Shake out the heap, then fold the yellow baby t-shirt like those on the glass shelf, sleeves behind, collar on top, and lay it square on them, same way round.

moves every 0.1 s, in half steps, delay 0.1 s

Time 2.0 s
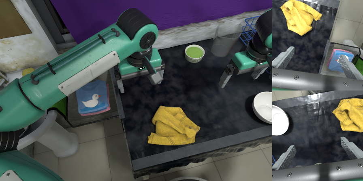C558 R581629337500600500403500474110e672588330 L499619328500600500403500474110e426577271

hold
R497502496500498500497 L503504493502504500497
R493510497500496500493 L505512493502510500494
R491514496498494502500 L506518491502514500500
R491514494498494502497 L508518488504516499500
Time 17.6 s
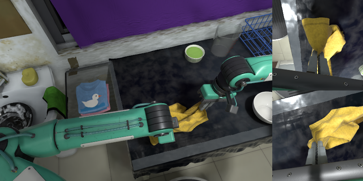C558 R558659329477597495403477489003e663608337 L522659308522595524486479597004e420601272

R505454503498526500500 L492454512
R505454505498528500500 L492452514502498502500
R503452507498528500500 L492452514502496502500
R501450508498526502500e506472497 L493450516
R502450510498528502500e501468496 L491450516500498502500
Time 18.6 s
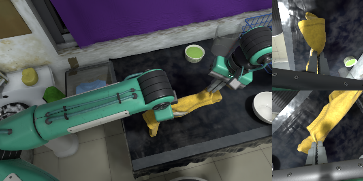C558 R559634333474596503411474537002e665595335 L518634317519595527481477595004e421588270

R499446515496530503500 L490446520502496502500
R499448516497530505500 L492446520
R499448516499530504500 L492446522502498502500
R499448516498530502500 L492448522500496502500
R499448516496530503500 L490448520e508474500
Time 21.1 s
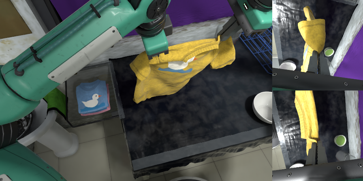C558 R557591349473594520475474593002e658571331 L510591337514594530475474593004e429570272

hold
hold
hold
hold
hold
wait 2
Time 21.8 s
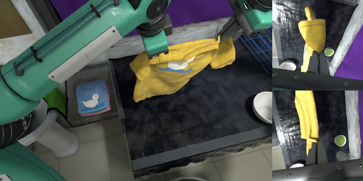C558 R557591349473594519475474593002e658571331 L510591337514594530475474593004e429570272

hold
hold
R495460517 L495460517e515480505
R491424536 L488424535e531464512
R488422543 L488422543e534466516
R491458530 L491456530
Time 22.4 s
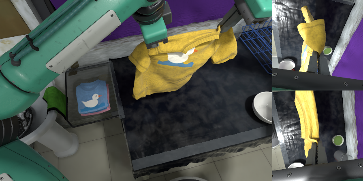C558 R556581354473594519475474593002e653566331 L508581342514594530475474593004e434564274

R510538468 L508538466
R529618395 L527618395
R528608399 L526608399e454542472
R501492504 L497492505e505496503
R472390607 L471392605e552462537
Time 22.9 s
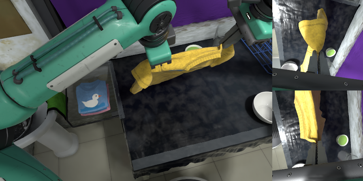C558 R559594343473594521475473593002e660572331 L512594330513594531475473593004e428569270

R480430575 L479432573
R512550457e529516494 L510550455
R535614375e569542489 L531612376
R516530446e524512496 L514532446
R483420570 L481420569498500500500
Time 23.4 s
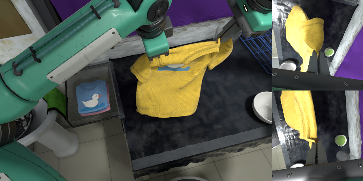C558 R558594344473594520475473593002e661572331 L511594332513594531475473593004e427570270

R470400610 L470398610
R498504511 L496504511e502498500
R529602395 L526604393e452534464
R532590390 L528590389e456534470
R506504487 L502504487e496508503
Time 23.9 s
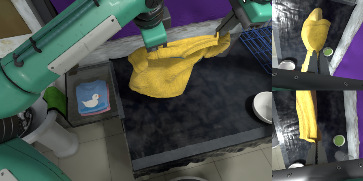C558 R558595344473594520475473593002e662572330 L511595331513594531475473593004e427570269

R486464554 L484464554e520490519
R489480547 L486480545
hold
R504494489
hold
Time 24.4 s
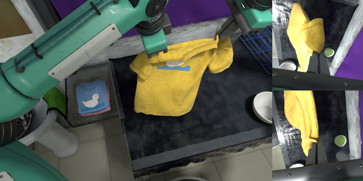C558 R557591350473594519475474593002e658571331 L510591337514595530475474593004e429569271

hold
hold
hold
hold
hold
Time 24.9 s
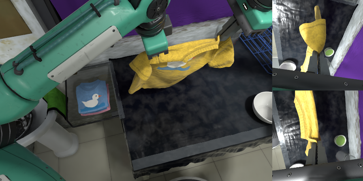C558 R557591349473594519475474593002e658571331 L510591337514594530475474593004e429569271

hold
hold
hold
hold
hold
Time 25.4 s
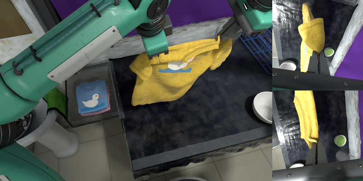C558 R557591349473594519475474593002e658571331 L510591337514594530475474593004e429569271

hold
hold
hold
hold
hold
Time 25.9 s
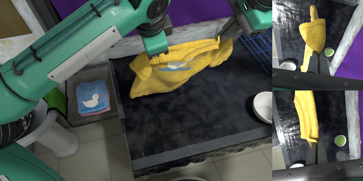C558 R557591349473594519475474593002e658571331 L510591337514594530475474593004e429569271

hold
hold
hold
hold
hold
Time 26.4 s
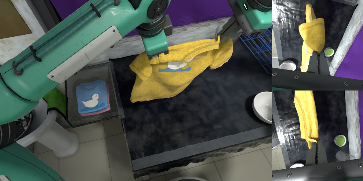C558 R557591349473594519475474593002e658571331 L510591337514594530475474593004e429569271

hold
hold
hold
hold
hold
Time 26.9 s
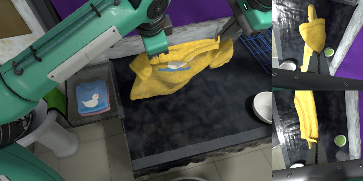C558 R557591349473594519475474593002e658571331 L510591337514594530475474593004e429569271

hold
hold
hold
hold
hold
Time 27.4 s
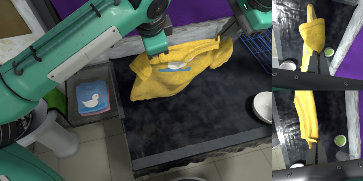C558 R557591349473594519475474593002e658571331 L510591337514594530475474593004e429569271

hold
hold
hold
R497500517 L495498515
R491500536 L491500536
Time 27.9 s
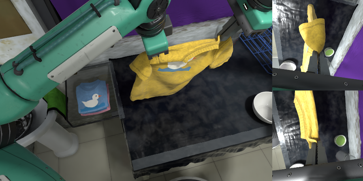C558 R557591350473594520475474593002e658571332 L510591338514594530475474593004e430569272

R486502554 L484504554
R484504564502500500500 L482504565502500502500
R481504573 L479502573
R480502579504500501500 L479502579504498501500e524506528
R477502584 L477504584e528506531
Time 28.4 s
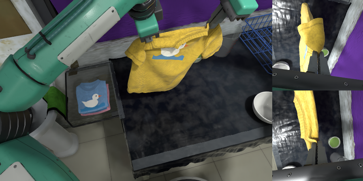C558 R552592366473594520475474593002e652573335 L505592354513594530476473593004e433571277

R477504584 L477504584e531508533
R479506581504502501500 L479504581504500501500e533510534
R480506577 L480504575e533510532
R484504566504500501500 L482506567504500501500e532510530
R486504556504500501500 L484508556e530508527
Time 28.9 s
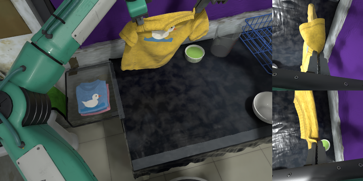C558 R546594390472594522475471592002e639575339 L499594377513594533475471593004e442573287

R489508541 L489508539504500501500
R495510525504500499500 L492508524
R498516509504500501500 L498516509504498501500
R500524498504502501500 L500526498504498501500
R502538491504502501500 L502538491504500501500
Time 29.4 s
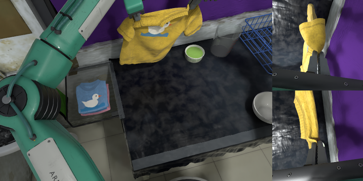C558 R544598396472593524475468592002e637578340 L497599384512593536475468591004e443576289

R504548489 L502546489502500502500
R504552487502500502500e521522502 L502552487502500502500
R504552487504500501500 L504554487504500501500
R507552482 L503552481
R506550478504500499500 L504552477502500502500e482520491
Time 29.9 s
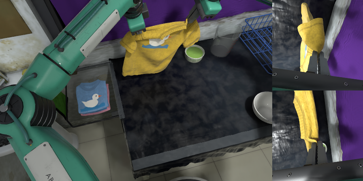C558 R545613393471592527476465591002e643584340 L498613381511592538476465591004e438583287

R509550474504500501500 L505550473505500503500
R510554466504500501500 L508552466
R513554459506500499500 L511556459504500501500
R512556455506502499500 L512556455505498503500
R515558448506502501500 L511558449505498503500
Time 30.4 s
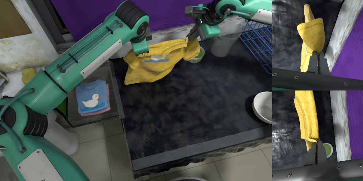C558 R547626386471590531476461589002e650589340 L500626373510590542476462589004e432587283

R516558444 L514558444505500503500e479522484
R517558442504500499500 L513558442505500503500e478518482
R517558440506500499500 L515558440505500503500e481520483
R517560438506502499500 L514560436505498503500e483522485
R516558436506502499500 L516560434505498503500
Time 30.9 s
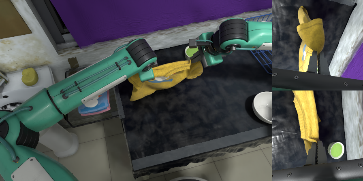C558 R551642371471589536477457587002e658595338 L504642359507589546477457587004e426593278

R518556435506500499500 L516558434505498503500
R518556435506500501500 L516558434505500503500
R518556435506502501500e509520496 L518554435505500503500
R518554435506502499500e508522499 L516554436505498505500
R519550437506502499500e504526499 L514552436505498505500
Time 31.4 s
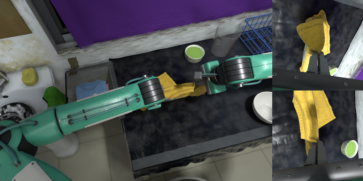C558 R556659353471586542478451584002e664603336 L509659340503586551477451584004e423601275

R517550440506502499500 L515550438505500503500
R515546442506502499500 L515546442503500504500
R514544444 L514544446503498504500
R513540451504500499500 L513540451505498503500
R514536455506500499500 L511536453
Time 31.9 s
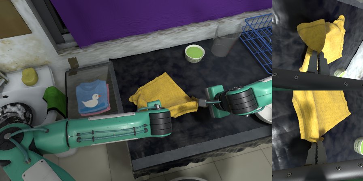C558 R560672338472584546478448582002e663612336 L513672326501584554478447582004e424610276

R512534457 L510534457503498504500
R511532459504502497500 L509532460503498504500e510526510
R511532461504502497500 L509532462503500504500e510522510
R511530461504502499500 L509530462503500504500
R511528463504502499500e486522503 L509528462503498504500
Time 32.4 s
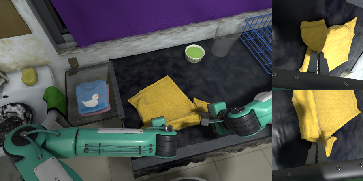C558 R563681327474583549478445581002e661620337 L516681315498583556479445581004e426617279

R510526466504502499500 L509526464503498504500
R508524468504502499500 L508524466
R509522470 L507522470502498502500
R507516474502502500500 L505518475502498502500
R506512480 L504514479
